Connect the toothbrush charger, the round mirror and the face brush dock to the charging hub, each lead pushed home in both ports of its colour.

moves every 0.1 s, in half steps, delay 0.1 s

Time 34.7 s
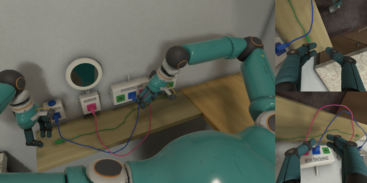C538 R510633399458590513432478430028t500477645i512522646m488522647e600585415 L417637359507600501495501400023t500521646i512480647m488481647e407585285

R595534551515482526500e663542448 L495516504497458498500
R592536557518482525500e657528425 L495518504497458498500
R588540563519484526500 L499522506499458497500
R581544566521484527500 L503524507501458498500e498506499
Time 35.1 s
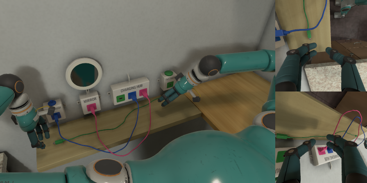C538 R530640410439578516447475419028t500477645i512522646m488522647e636595405 L416640360509600502527499404023t500521646i512480647m488481647e407584284

R564546575523484524500 L514532511498460499500
R548548586524486522500 L526542516498466499500
R521538576518490516500 L528540515498478499500
R498526557 L525528513
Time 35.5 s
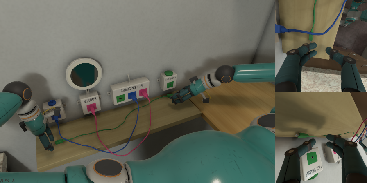C538 R542650426425563519460480410028t500477645i512522646m488522647e654598390 L420648362510599503552498415023t500521646i512480647m488481647e406586286

R486512531 L516516508
R491504511
hold
hold
